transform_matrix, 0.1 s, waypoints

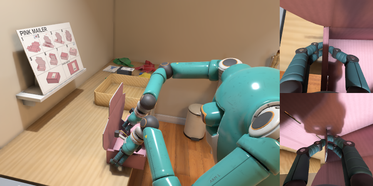R 513 -91 38, 41 -23 -88, 50 87 1, 0, tips 0 -8 144, 12 7 146, -12 5 145. L 515 117 25, 54 8 -84, 2 -100 -8, 4, tips 0 12 143, 12 -9 145, -12 -8 145. Base. Camera 347 684 635, 13 -89 -44, -98 -18 7
right matrix: -0.761 0.499 0.414 0.513 0.442 0.867 -0.231 -0.091 -0.474 0.008 -0.880 0.038; gripper: 0.000; thumb: 0.000 -0.008 0.144; index: 0.012 0.007 0.146; middle: -0.012 0.005 0.145
left matrix: 0.841 0.022 0.540 0.515 -0.025 -0.997 0.079 0.117 0.540 -0.080 -0.838 0.025; gripper: 0.004; thumb: 0.000 0.012 0.143; index: 0.012 -0.009 0.145; middle: -0.012 -0.008 0.145
base: 0.000 0.000 0.000

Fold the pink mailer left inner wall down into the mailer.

right matrix: -0.779 0.492 0.388 0.513 0.435 0.870 -0.232 -0.091 -0.451 -0.012 -0.892 0.030; thumb: 0.000 0.016 0.130; index: 0.012 -0.017 0.133; middle: -0.012 -0.010 0.138
left matrix: 0.833 0.022 0.553 0.515 0.056 -0.997 -0.045 0.116 0.551 0.068 -0.832 0.025; gripper: 0.000; thumb: 0.000 -0.008 0.133; index: 0.012 0.010 0.136; middle: -0.012 0.008 0.138
